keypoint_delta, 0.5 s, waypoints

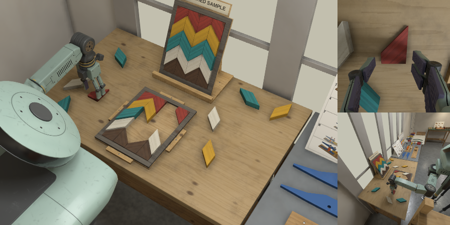R -357 1281 1293, 0 100 0, 82 0 -57, 68. Base. Camera 2177, -3 74 67, 100 3 0

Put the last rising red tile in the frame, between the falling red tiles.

R500522500500500500500500501 B500500500
